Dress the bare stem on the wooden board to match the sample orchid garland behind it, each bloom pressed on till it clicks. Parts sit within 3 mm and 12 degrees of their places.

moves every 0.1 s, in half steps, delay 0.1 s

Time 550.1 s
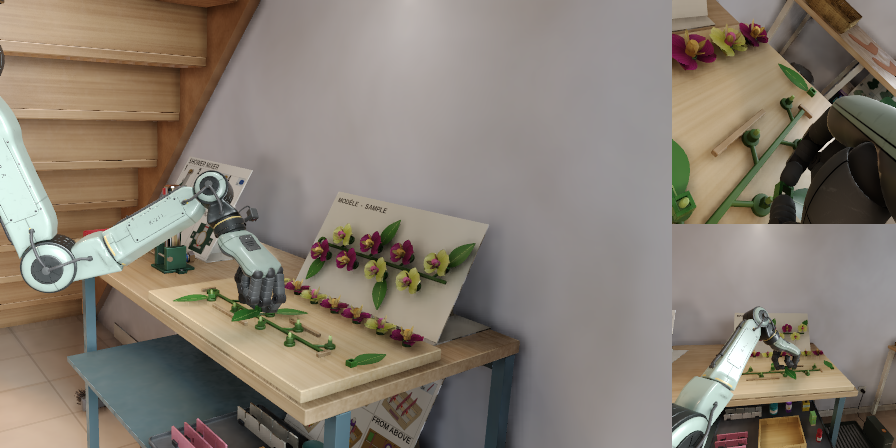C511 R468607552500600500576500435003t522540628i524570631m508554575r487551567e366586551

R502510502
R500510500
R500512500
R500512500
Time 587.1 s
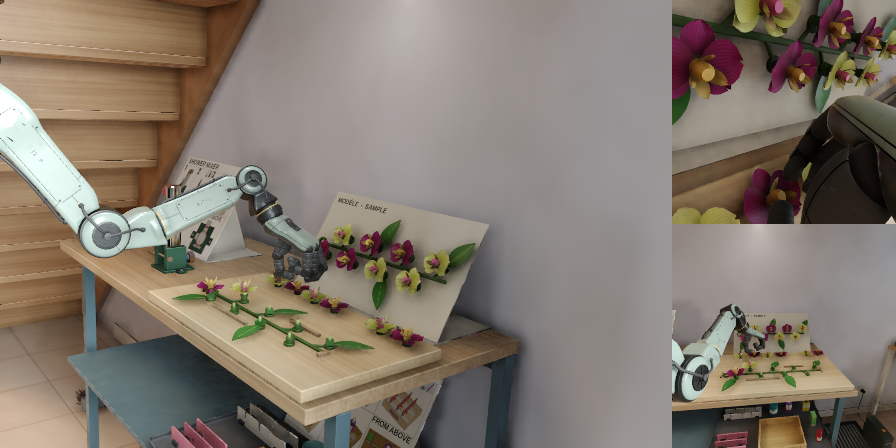C511 R484609612499600500596500473011t522535629i523578631m508552590r487548580e382574573

R500508500
hold
hold
Rt500502500i500498500
Rt500505500i500495500
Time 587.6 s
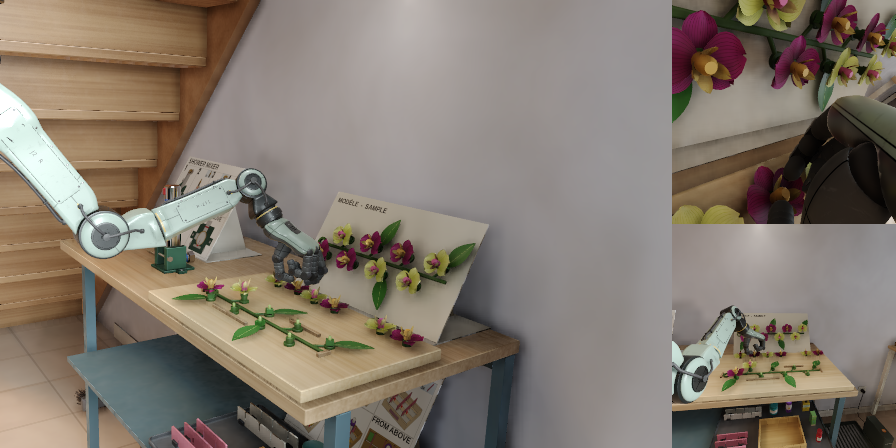C511 R484610612500600500596500473011t522535629i523577631m508552590r487548580e382574573

hold
Ri500495500
Ri500495500
Rt500501500i500495500
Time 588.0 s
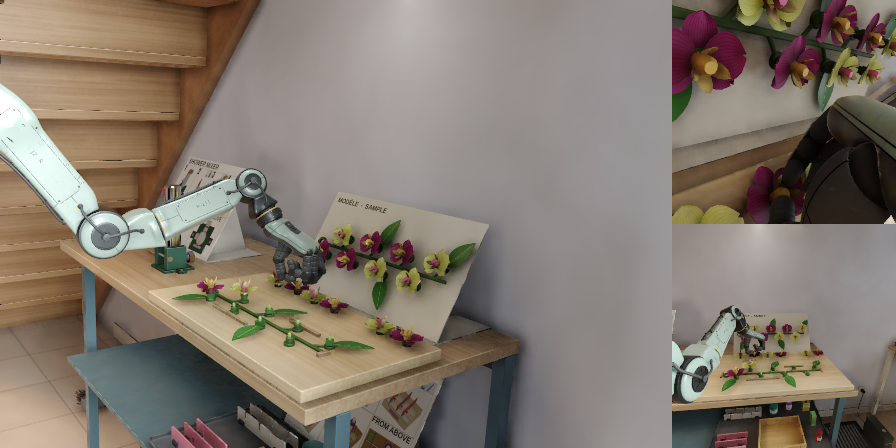C511 R484610612500600500596500473003t522540629i524572631m508552590r487548580e382574573

Rt500502500i500495500
Rt500504500i500495500
Rt500500499i500499499
Rt501502498i501498498m500500499r500500499
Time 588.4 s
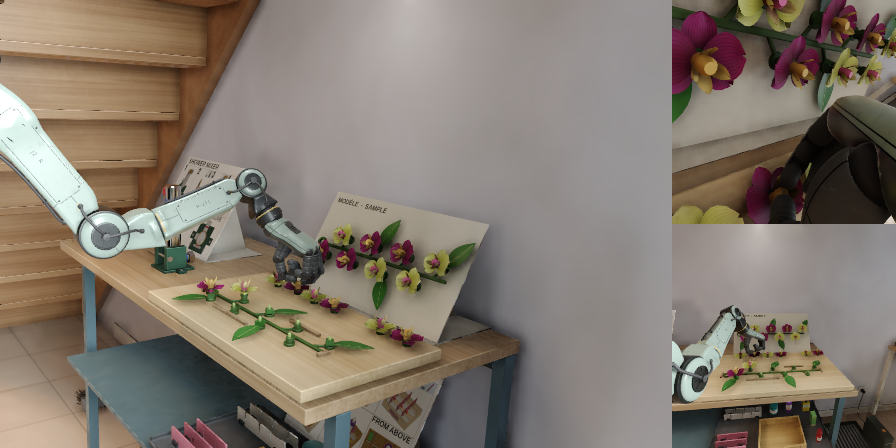C511 R484610612500600500596500473000t522541630i524567632m508552590r487548580e382574573

Rt501504497i501496497m500500496r500500496
Rt501505498
Rt501506498i501494498m500500496r500500496
Ri501494497m500500496r500500497
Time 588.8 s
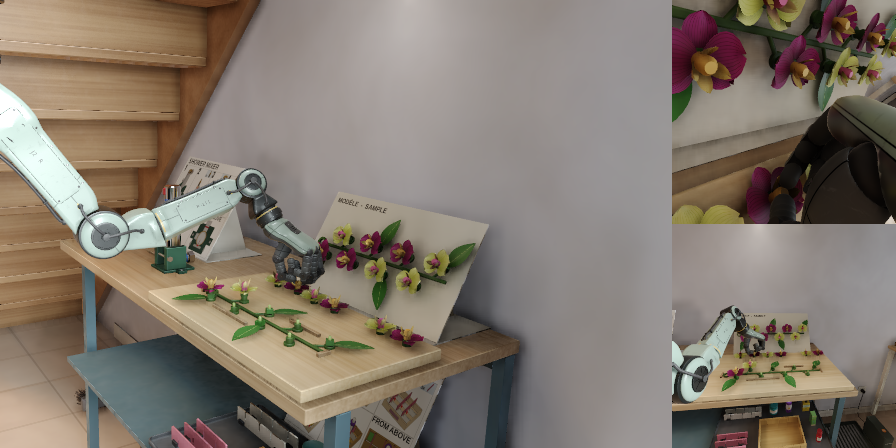C511 R484610612500600500596500473000t522541629i525567631m508552586r487548576e382574573

Rt501507497m500500496r500500497
R500498500m500500496r500501497
R500492500
R500484500m500500496r500501497
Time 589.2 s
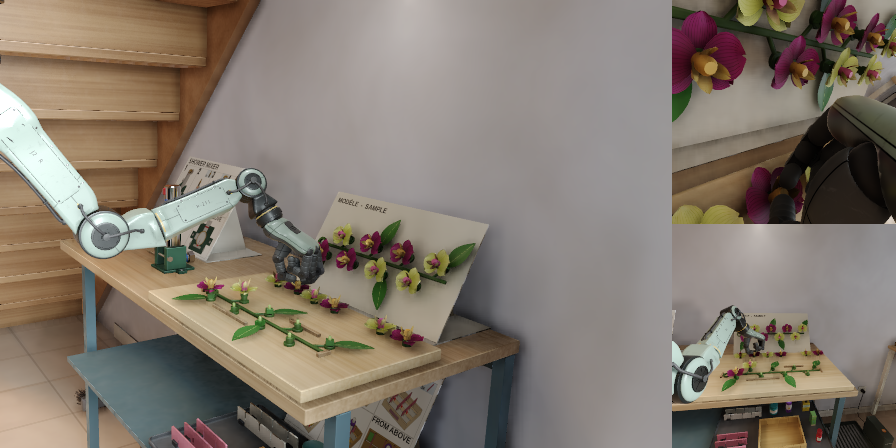C511 R484610612500600500596500473000t522540629i525567631m508552581r487549572e382574573

R500472500
R498462498m500501497r500501497
R492454489
R481452475
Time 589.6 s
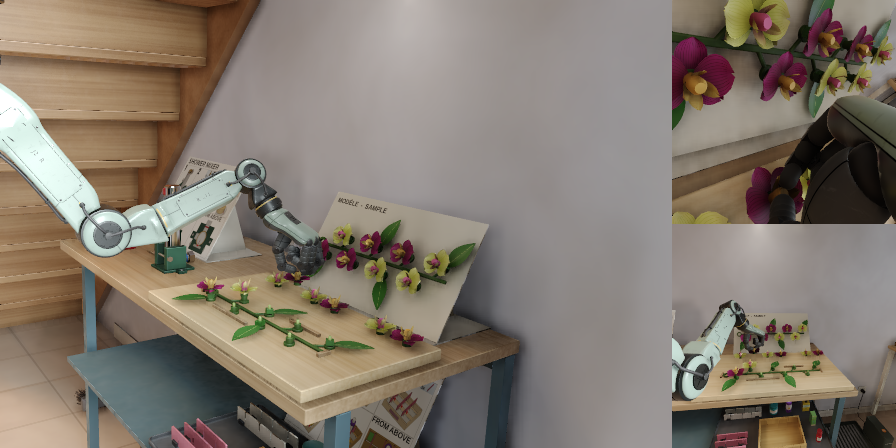C511 R483603611500600500596500473000t522540629i525567631m508553577r487550569e383573573

R468460457m500501499r500502499
R454470441
R441484426
R433496413
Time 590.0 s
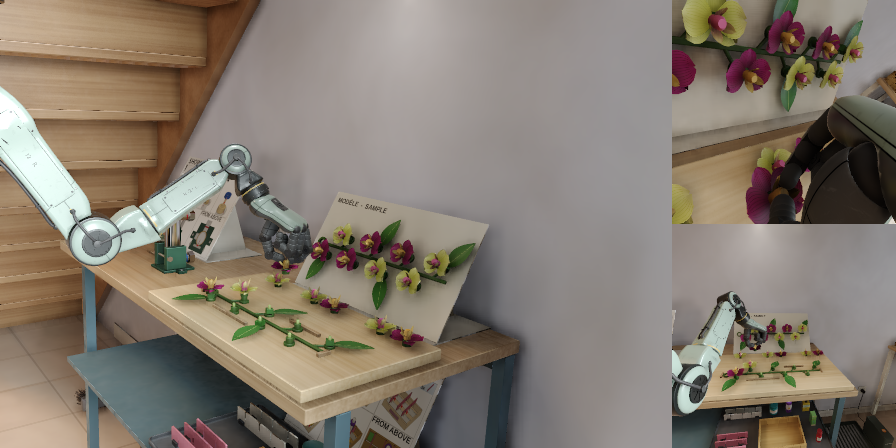C511 R475595601501600500596499473001t522540629i525567631m508554576r487552567e379577569

R430502407
R430504409
R436508420
R447512433
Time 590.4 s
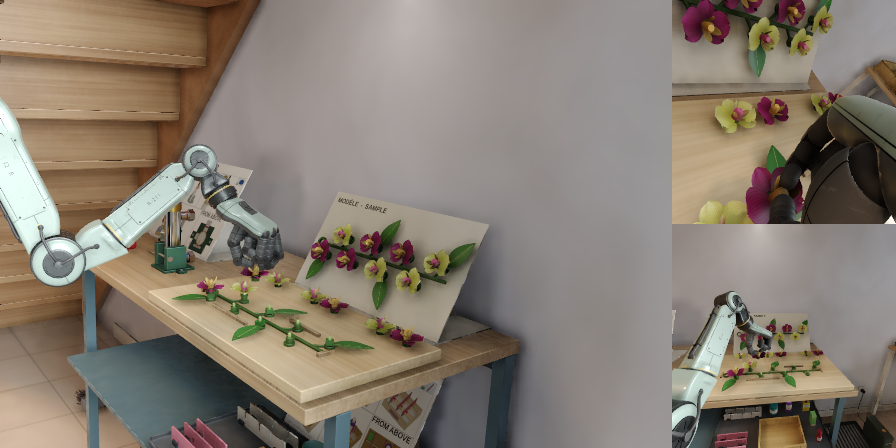C511 R460595582501600501596499473001t522540629i525567631m508554576r487552567e366585558

R462512450
R476512468
R489508484
hold
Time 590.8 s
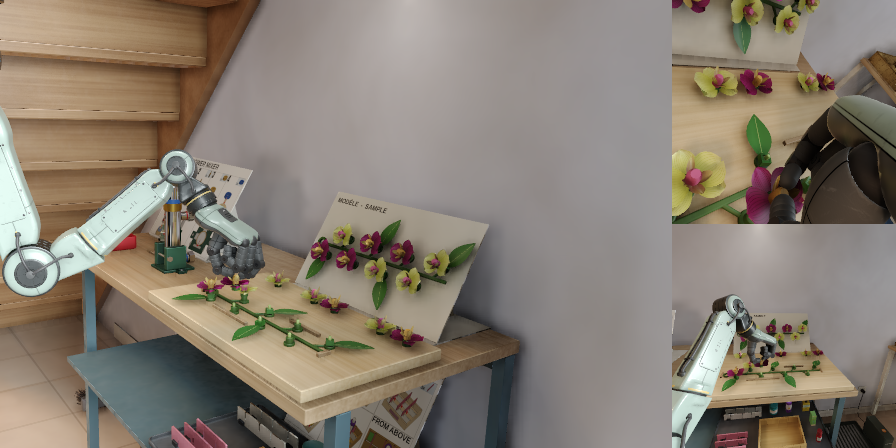C511 R452597572500600500596500473001t522540629i525567631m508554576r487552567e356589552

R500500500
hold
R500502500
R498514500500508500500
R498526500500516500500
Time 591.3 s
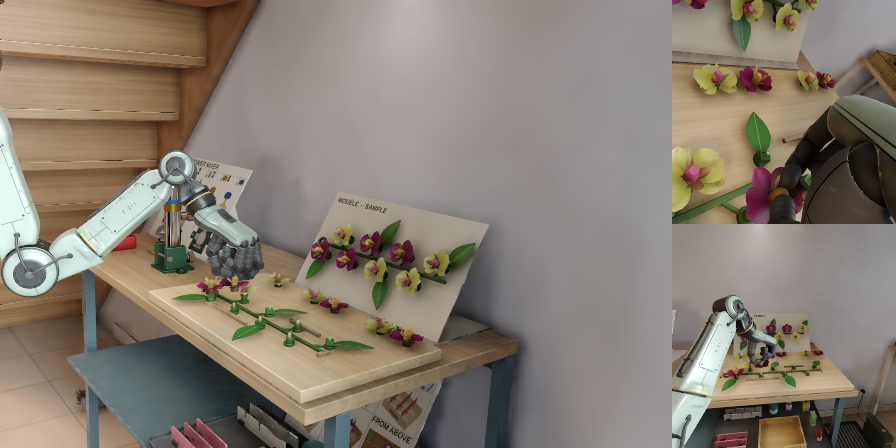C511 R452597572500600500596500473001t522540629i525567631m508554576r487552567e355589551

R498528500
R498524500500504500500
R500516498
R500512498
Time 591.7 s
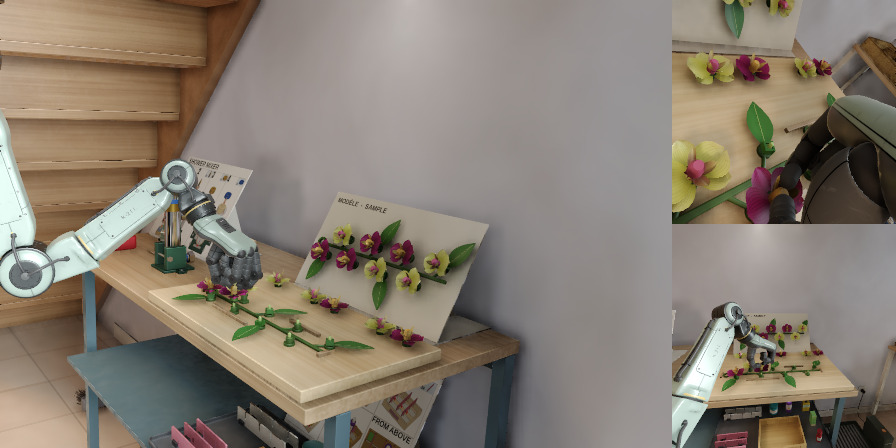C511 R452603572500600500594500466001t522540629i525567631m508554576r487552567e353589551

R500510500
R500510502
R498512500
R498514498
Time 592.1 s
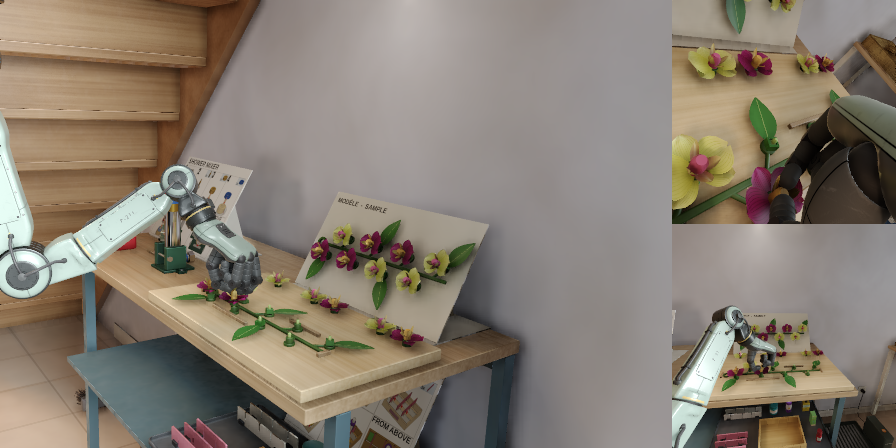C511 R452605572500600500594500466001t522540629i525567631m508554576r487552567e352590551

R498518498
R498520500
R498520500
hold
